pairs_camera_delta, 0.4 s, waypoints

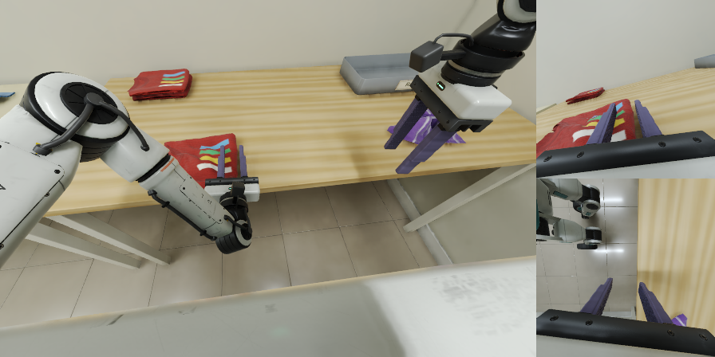R 281 -49 394, 0 58 81, 3 -81 58, 60. L -107 -82 540, -13 -80 59, 99 -4 16, 43. Base. Head -7 54. Camera 433, 0 -58 -81

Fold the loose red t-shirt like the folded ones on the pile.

R: position x=+0 y=+0 z=+0 rotation rx=+0.1 ry=+0.0 rz=-0.1 | L: position x=+0 y=+8 z=+10 rotation rx=-0.4 ry=+0.2 rz=+0.1 grip=-3 | base forward=+0 left=+0 turn_left=+0.0 | head pan=+0.2 tilt=-0.1
